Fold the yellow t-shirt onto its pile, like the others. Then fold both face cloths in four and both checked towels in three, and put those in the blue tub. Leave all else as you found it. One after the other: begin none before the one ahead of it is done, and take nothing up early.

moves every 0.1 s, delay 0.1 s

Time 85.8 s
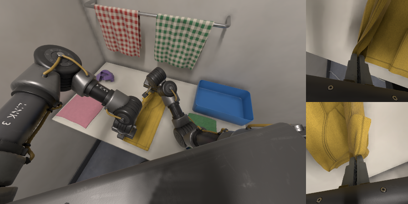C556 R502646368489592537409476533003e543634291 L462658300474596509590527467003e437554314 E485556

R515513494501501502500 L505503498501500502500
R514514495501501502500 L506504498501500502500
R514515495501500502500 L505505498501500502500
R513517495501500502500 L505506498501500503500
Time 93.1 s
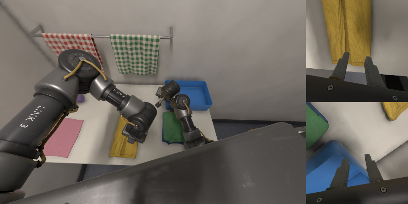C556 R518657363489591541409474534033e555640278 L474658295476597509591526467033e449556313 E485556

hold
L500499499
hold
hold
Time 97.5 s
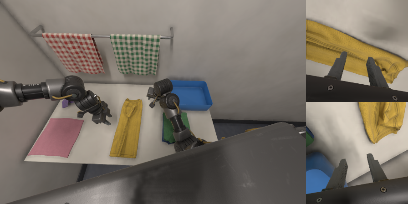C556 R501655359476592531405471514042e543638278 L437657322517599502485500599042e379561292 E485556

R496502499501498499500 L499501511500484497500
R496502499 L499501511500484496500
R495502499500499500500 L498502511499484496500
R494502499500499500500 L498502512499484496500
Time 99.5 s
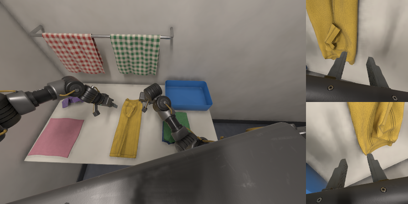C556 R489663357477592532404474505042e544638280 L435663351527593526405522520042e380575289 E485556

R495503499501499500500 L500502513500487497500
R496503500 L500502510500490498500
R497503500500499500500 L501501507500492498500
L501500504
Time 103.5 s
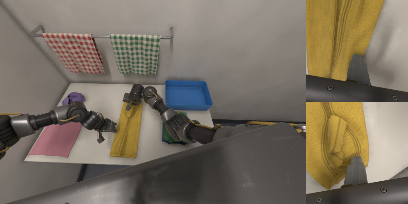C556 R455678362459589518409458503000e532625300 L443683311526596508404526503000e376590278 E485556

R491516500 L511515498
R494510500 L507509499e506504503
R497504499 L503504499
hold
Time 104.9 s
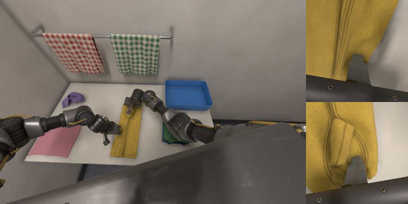C556 R458685360459589519409458503000e537627299 L446687311526596508404526503000e379593278 E485556

R517500494
R517500494
R517501494
R517500495
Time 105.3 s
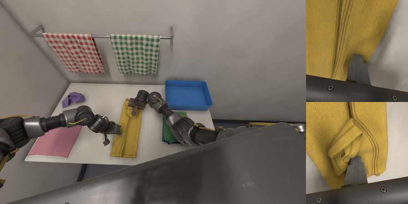C556 R465685358459589519409458503000e542631295 L446687311526596508404526503000e379593279 E485556

R517500495
R516500496
R515501496500500500510
R514500498500500499506
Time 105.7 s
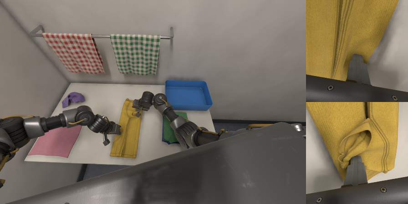C556 R473684356459589519409458503000e546634291 L446687311526596508404526503000e379593279 E485556

R513499498501500499509
R513495500502501498500
R513492502502501497506
R512488503502501497500
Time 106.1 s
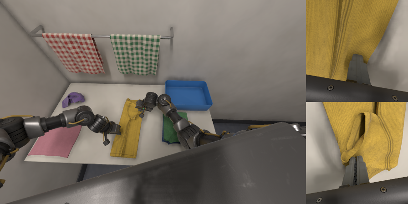C556 R478683355461590521409460503013e548635289 L446687311526596508404526503000e379593279 E485556

R511486503502501497506
R510484503502501496500
R508484504502501496507
R507484504502501497500
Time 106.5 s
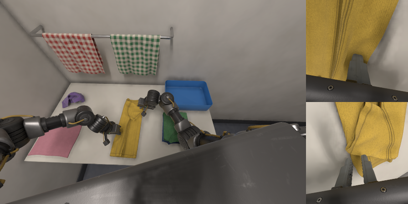C556 R483677357466591524407464503026e547635288 L446687311526596508404526503000e379593279 E485556

R506484502502501497507
R506484502503501496500
R505485502503501495505
R503485502502501496500
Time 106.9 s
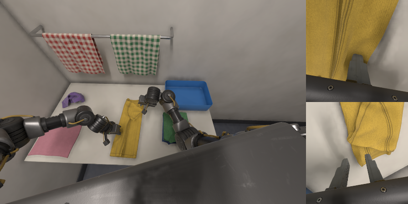C556 R486670358471591528405469503038e543635287 L446687311526596508404526503000e379593279 E485556

R502486501502501496503
R502489501502501497500
R501493501
R501496501501500499500
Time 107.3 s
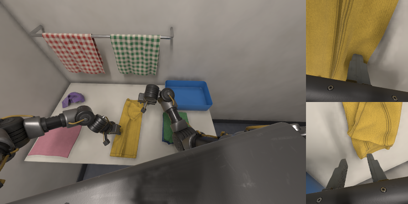C556 R487665358476592531404473503041e540634287 L446687311526596508404526503000e379593279 E485556

hold
hold
hold
L498493501500500500510
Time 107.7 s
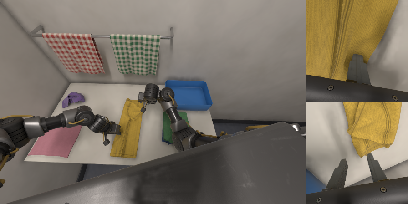C556 R487664359476592532403474503041e541634287 L446687311526596508404526503000e379593279 E485556

R500500500499500500497 L495486502501500500509
R500500501499500500497 L492477504502499500500
R500500501499500500500 L490472506502499500505
R500500501 L490473509502499500500
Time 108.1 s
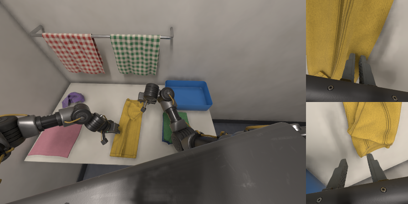C556 R487664359476592531403474503038e539634287 L444680312526596510403526503008e375587278 E485556

R500500502499499500500 L491477512502499500510
R500501503 L496486515502499500500
R499501503499500500500 L499495517502500500503
R499502503499500500497 L501500523503500500500e507496510
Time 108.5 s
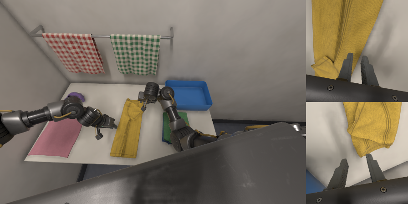C556 R487664360476593530403474503038e539633288 L441672318526596513403526503021e374583279 E485556

R499502504 L502500528503499500500
R499504504 L502500533502499501500
R499504504499500499500e505496510 L502501536502499501505
R499505505e505496511 L502501539503500500500
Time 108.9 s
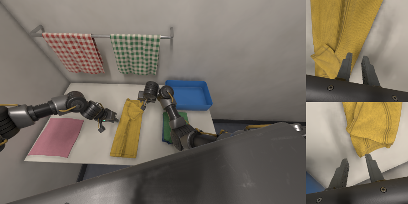C556 R486666361476593529403475503035e540632291 L441672331525595517403525503026e380582285 E485556

R498506505e506497510 L502501540503500500500
R497507505 L502501541502499500500
R497507505499500500497 L503501540502499500504
R497509506499500500497 L503502538503499501500
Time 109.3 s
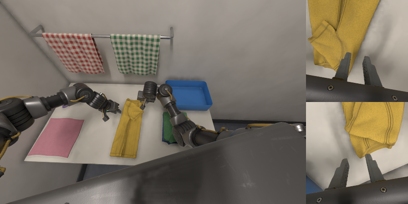C556 R485668364477593528403476503035e542631295 L442672348526595520403525503030e389582293 E485556

R497509506 L503502536503499501500
R497510506 L502502532503499501500
R496511506499499500500 L502503527
R496514506499499499500 L504508522502500501500
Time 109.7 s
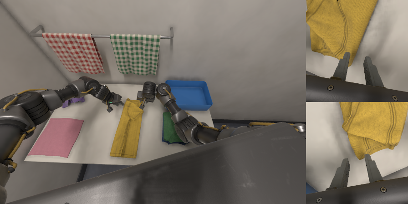C556 R484673366477594527403476503032e545629300 L443674363524594523403524503030e399582299 E485556

R496518507 L506514518502500502503
R495521507500500499500 L509521513
R495523506500500498500 L510524510500499502500
R496520505 L509522507
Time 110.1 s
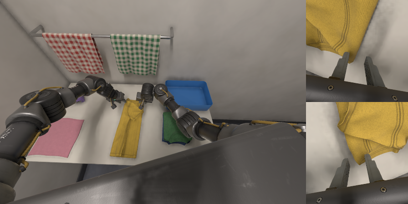C556 R482681369479594526403478503032e547626305 L446681370523594525403523503033e413587302 E485556

R497514504500500499500 L506515505501500501500
R499506502 L503508502501500501500
hold
hold
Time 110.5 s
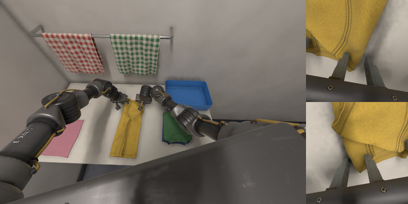C556 R481686371481595526402479503032e546625307 L448686372521594525402521503033e420589303 E485556

hold
hold
R500501500
L500501500
R500502500 L500502499
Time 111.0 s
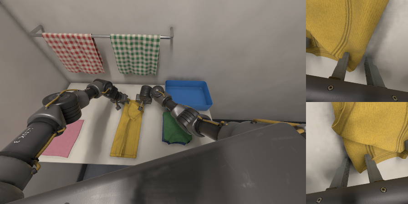C556 R481687371481595526402479503032e546625307 L448686372521594525402521503033e420589303 E485556

R500503500 L500502499
R500503500 L500502500
R500503500 L500503500
L501503500
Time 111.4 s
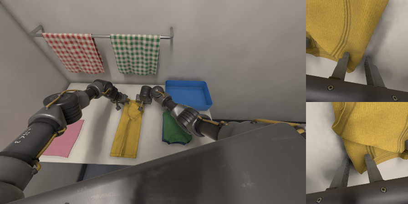C556 R481687371481595526402479503032e546625307 L448687372521594525402521503033e420590303 E485556

R500503500500500500500 L501504500
R499503500500500500495 L501503500500500499494
R498503500500500502500
R497503500500500503489 L503503500499500497489
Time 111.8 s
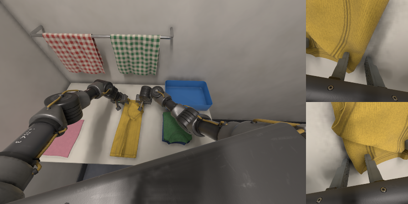C556 R480687371481595526402480503033e546625307 L448687372521594526402521503027e420590303 E485556

R496503500500500504500 L504503500499500496500
R495503500500500504494 L504503501500500496494
R496503501500500504500 L504503501500501496500
R496502501500500504495 L504503501500501496494
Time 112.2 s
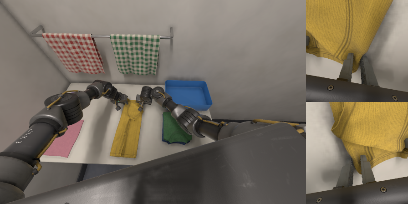C556 R480687371477594527403475503017e547626307 L449687372525594525403525502017e420591303 E485556

R495503501500500504500 L505503501500500496500
R496502501501500504496 L504502500500500497497
R496503501501500504500 L505503500500500496500
R498503502500500503495 L504502501500500496495
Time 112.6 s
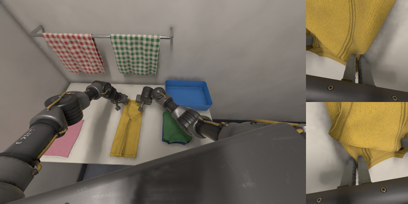C556 R478687371472592527405470503007e548627306 L450687372529592525404529503007e420591302 E485556

R497503502500500504500 L503503501500500496500
R497503501 L503503501500500497500
R499503501500500502500
L502502501
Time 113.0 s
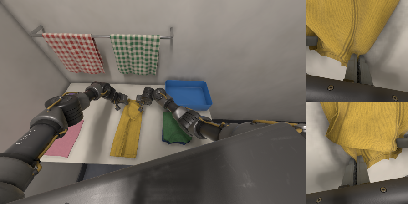C556 R477687371469591527406467503003e548627305 L451687372533591525406534503004e420592302 E485556

R499502501
hold
hold
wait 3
R499498500502498500500 L500499500501503499500
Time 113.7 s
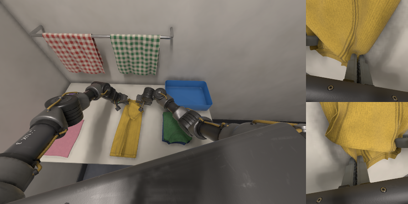C556 R477687371468591527406466503003e549627305 L451687372533591525406534503004e420592302 E485556

R499494500504495499500 L501494500502506499500
R500488499505492499500 L499487499504508500500
R499482497506490499500 L499482496505510500500
R499479495508488499500 L499478495506513500500
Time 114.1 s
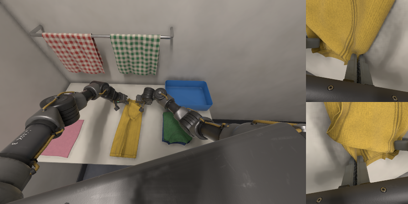C556 R477684370466589530406467493003e552628304 L452684371536590526407534513004e412590300 E485556

R499478494509487499500 L500477493506515500500
R500479493509486499500 L500479492507515500500
R500480492509486498500 L500480492507515500500
R499480490509487496500 L499480490507515501500
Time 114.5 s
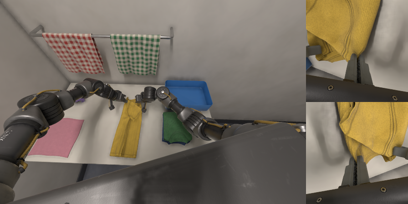C556 R477674368462586535409471470003e557629303 L452675368541587526412531536004e401585298 E485556

R498479489509487495500 L498478488507514502500
R498480487509487495500 L498479486507514502500
R498480485509487495500 L499480485507515502500e479483494
R499481483509488495500 L499482483507515502500
